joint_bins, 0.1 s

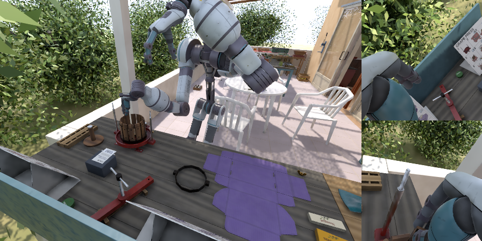R joints 40 -19 1 103 -72 -115 73, 651 -228 210, 13 -13 -98, -24 -97 10, 3, tips 21 45 153, 30 67 155, 6 70 154. L joints 101 42 -48 103 65 -109 47, 694 202 634, 0 0 -100, -100 0 0, 119, tips 21 14 152, 30 -130 154, 6 -130 154. Torso joints 541. Base. Camera 1172 732 743, -66 -57 -49, -67 74 4

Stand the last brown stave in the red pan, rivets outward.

127 129 127 127 130 128 130 0 128 128 128 128 128 128 128 128 128 128 128 128 128 128 128 128 255 128 128 128 128 128 128 128 128 128 128 128 128 128
